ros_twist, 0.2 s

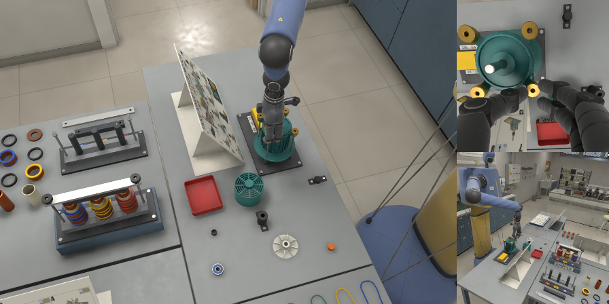R 677 -298 204, -1 0 -100, 11 99 0, 13, tips 0 -19 177, 15 17 178, -15 17 178. Base. Camera 1033 484 1357, -15 -54 -83, -96 27 0

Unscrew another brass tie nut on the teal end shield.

twist: {linear: {x: 0.000, y: 0.000, z: 0.002}, angular: {x: -0.02, y: -0.01, z: -1.78}}
gripper: {position: 0.013}
thumb: {thumb_x: 0.000, thumb_y: 0.000, thumb_z: 0.000}
index: {index_x: 0.000, index_y: 0.000, index_z: 0.000}
middle: {middle_x: 0.000, middle_y: 0.000, middle_z: 0.000}
cmd_vel: {linear: {x: 0.000, y: 0.000}, angular: {z: 0.00}}
